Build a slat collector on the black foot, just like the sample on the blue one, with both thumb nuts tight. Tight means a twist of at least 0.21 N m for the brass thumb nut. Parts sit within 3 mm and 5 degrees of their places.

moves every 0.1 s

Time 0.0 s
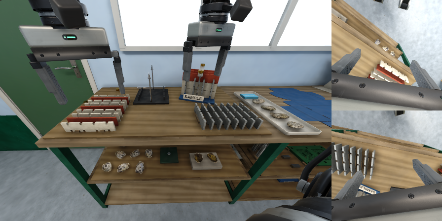C533 R529525335500600500410500457110e587483295 L460528309500600500410500457110e413505264 E474533

hold
B503500504
B512500516
B523501532
R497501502 B534501547
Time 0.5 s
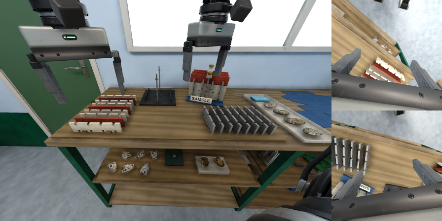C533 R529525335500600500410500457110e589483292 L460528309500600500410500457110e414505264 E474533

L498501501 B542502558
L498500500 B548503565
B550503569
B550503569
R500500500 B546503565
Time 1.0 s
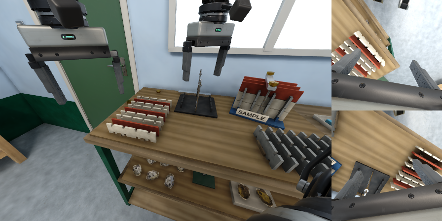C534 R529525335500600500410500457110e590483290 L459528309500600500410500457110e415505264 E474533

B541503556
B532502545
L501500499 B522501531
L502500499 B510500515
R503499498 B502500500
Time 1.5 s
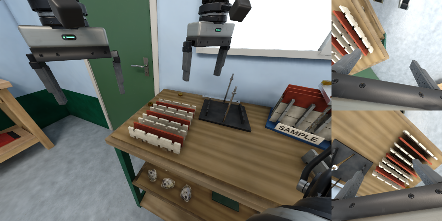C534 R529525336500600500410500457110e587483295 L460529309500600500410500457110e413505264 E474533

L502499499 B499500489
B499500480
L500500501 B500500472
B501500463
R501500500 L501500500 B501500455
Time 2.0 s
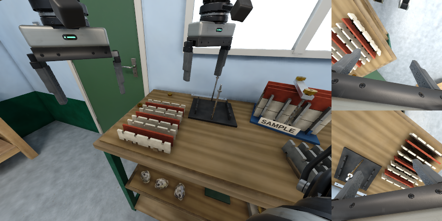C533 R530525335500600500410500457110e586483296 L460528309500600500410500457110e412505263 E474533

B500500448
L501500500 B500500441
B500500435
B500500430
B500500426
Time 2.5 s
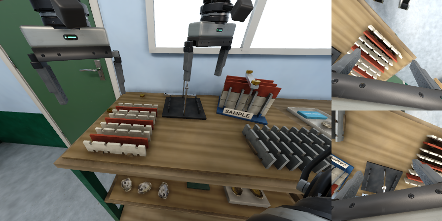C533 R530525335500600500410500457110e586483297 L460528309500600500410500457110e412505262 E474533

B500500422
R501500500 B500500420
B500500419
L501500500 B500500419
B500500420
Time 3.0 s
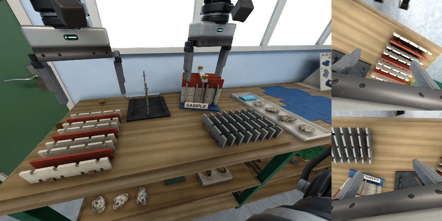C533 R530525335500600500410500457110e586483297 L460528309500600500410500457110e412505262 E474533

B500500422
B500500425
B500500429
L499500500 B500500434
B500500440
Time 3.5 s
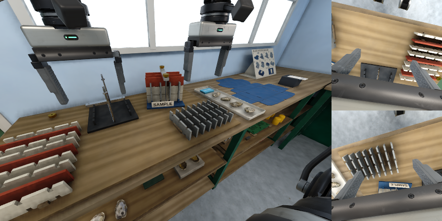C533 R530525335500600500410500457110e586483296 L460528309500600500410500457110e412505262 E474533

R499500500 B500500447
B500500455
B500500463
B500500471
R499500500 B500500479
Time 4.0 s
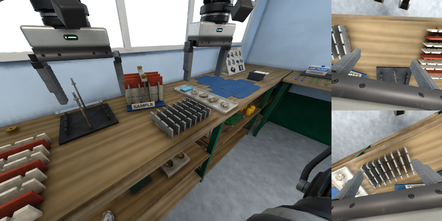C533 R530525335500600500410500457110e587483295 L460528309500600500410500457110e413505264 E474533

L499500500 B500500488
R499500500 L499500499
hold
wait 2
E501500
E516501
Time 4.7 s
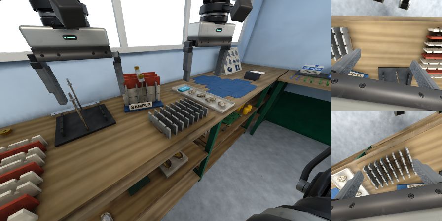C533 R530525335500600500410500457110e588483295 L460528309500600500410500457110e413505264 E474533

E545503
E578505
E602506
E608507
E595506
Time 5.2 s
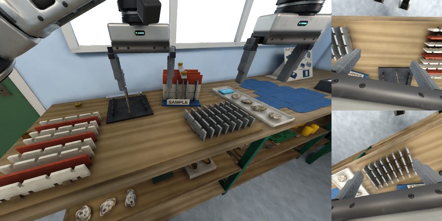C535 R568524317500600500400500494110e606483257 L494528319500600500400500494110e434505295 E497535

E564504
hold
hold
hold
hold
